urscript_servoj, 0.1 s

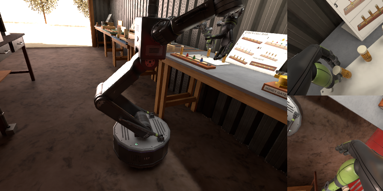R joints 136 53 -124 110 -59 115 -127, 289 -307 1011, -87 -17 -47, 50 -30 -81, 96, tips 15 -12 123, 21 106 124, 4 106 125, -13 107 122, -28 104 102. L joints 101 41 -102 72 -106 56 -139, 670 269 919, 5 0 -100, -100 -4 -6, 20, tips 15 -29 124, 24 -64 125, 6 -65 126, -9 -40 63, -21 -39 57. Torso joints 311. Base. Camera -233 -1052 1132, 19 87 -45, 98 -19 5
servoj([2.3654, 0.9188, -2.1691, 1.9122, -1.0374, 2.0136, -2.2127]) # right
rq_move(0) # right
set_thumb([0.015, -0.012, 0.123]) # right
set_index([0.021, 0.106, 0.124]) # right
set_middle([0.004, 0.106, 0.125]) # right
set_ring([-0.013, 0.107, 0.122]) # right
set_little([-0.028, 0.104, 0.102]) # right
servoj([1.7689, 0.7091, -1.7776, 1.2598, -1.8421, 0.9718, -2.4317]) # left
rq_move(202) # left
set_thumb([0.015, -0.029, 0.124]) # left
set_index([0.024, -0.064, 0.125]) # left
set_middle([0.006, -0.065, 0.126]) # left
set_ring([-0.009, -0.040, 0.063]) # left
set_little([-0.021, -0.039, 0.057]) # left
set_torso([0.311])
set_base([0.000, 0.000, 0.0000])

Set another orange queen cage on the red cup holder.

servoj([2.3666, 0.9194, -2.1691, 1.9143, -1.0371, 2.0137, -2.2111]) # right
servoj([1.8321, 0.7808, -1.7746, 1.4280, -1.8664, 1.0462, -2.3487]) # left
rq_move(242) # left
set_thumb([0.015, -0.033, 0.124]) # left
set_index([0.024, -0.062, 0.125]) # left
set_middle([0.006, -0.062, 0.124]) # left
set_ring([-0.010, -0.041, 0.061]) # left
set_little([-0.020, -0.039, 0.057]) # left
